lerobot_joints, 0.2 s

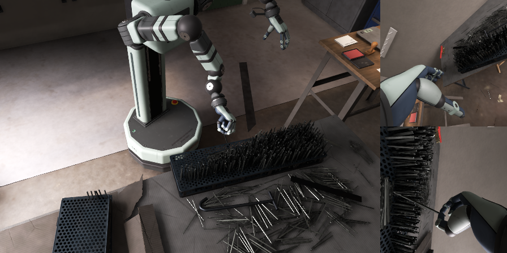R joints 118 -9 23 99 58 30 -3, 593 -200 211, 27 -63 -73, 96 17 22, 0, tips 14 32 90, 16 44 92, 5 37 57, -8 35 51. L joints 152 41 48 113 60 -8 -23, 504 223 409, 0 0 -100, -100 0 0, 81, tips 13 10 103, 18 -89 104, 3 -89 105, -11 -90 102. Torso joints 622. Base. Camera 987 -880 1161, -42 49 -76, 73 68 4
{"right_j1.pos": 118.5, "right_j2.pos": -8.5, "right_j3.pos": 22.6, "right_j4.pos": 99.0, "right_j5.pos": 57.7, "right_j6.pos": 30.2, "right_j7.pos": -2.9, "right_grip.pos": 0, "right_thumb_x.pos": 14.5, "right_thumb_y.pos": 32.1, "right_thumb_z.pos": 90.3, "right_index_x.pos": 16.1, "right_index_y.pos": 44.1, "right_index_z.pos": 92.0, "right_middle_x.pos": 5.4, "right_middle_y.pos": 36.9, "right_middle_z.pos": 57.3, "right_ring_x.pos": -8.5, "right_ring_y.pos": 34.7, "right_ring_z.pos": 50.6, "left_j1.pos": 152.2, "left_j2.pos": 40.8, "left_j3.pos": 47.6, "left_j4.pos": 113.3, "left_j5.pos": 59.7, "left_j6.pos": -7.7, "left_j7.pos": -22.6, "left_grip.pos": 100, "left_thumb_x.pos": 12.6, "left_thumb_y.pos": 10.3, "left_thumb_z.pos": 103.3, "left_index_x.pos": 17.7, "left_index_y.pos": -89.0, "left_index_z.pos": 104.3, "left_middle_x.pos": 3.4, "left_middle_y.pos": -89.5, "left_middle_z.pos": 105.3, "left_ring_x.pos": -10.6, "left_ring_y.pos": -90.1, "left_ring_z.pos": 102.1, "t1.pos": 622.4, "forward.pos": 0.0, "left.pos": 0.0, "turn_left.pos": 0.0}

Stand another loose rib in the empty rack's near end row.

{"right_j1.pos": 126.7, "right_j2.pos": -3.9, "right_j3.pos": 20.7, "right_j4.pos": 109.2, "right_j5.pos": 55.3, "right_j6.pos": 32.8, "right_j7.pos": -5.6, "right_grip.pos": 0, "right_thumb_x.pos": 14.7, "right_thumb_y.pos": 33.9, "right_thumb_z.pos": 89.1, "right_index_x.pos": 16.3, "right_index_y.pos": 42.0, "right_index_z.pos": 90.7, "right_middle_x.pos": 5.4, "right_middle_y.pos": 36.9, "right_middle_z.pos": 57.8, "right_ring_x.pos": -8.5, "right_ring_y.pos": 34.7, "right_ring_z.pos": 50.5, "left_j1.pos": 152.1, "left_j2.pos": 40.8, "left_j3.pos": 47.5, "left_j4.pos": 113.2, "left_j5.pos": 59.7, "left_j6.pos": -7.7, "left_j7.pos": -22.6, "left_grip.pos": 100, "left_thumb_x.pos": 12.6, "left_thumb_y.pos": 10.3, "left_thumb_z.pos": 103.3, "left_index_x.pos": 17.7, "left_index_y.pos": -89.0, "left_index_z.pos": 104.3, "left_middle_x.pos": 3.4, "left_middle_y.pos": -89.5, "left_middle_z.pos": 105.3, "left_ring_x.pos": -10.6, "left_ring_y.pos": -90.1, "left_ring_z.pos": 102.1, "t1.pos": 622.3, "forward.pos": -0.1, "left.pos": -0.2, "turn_left.pos": 0.0}
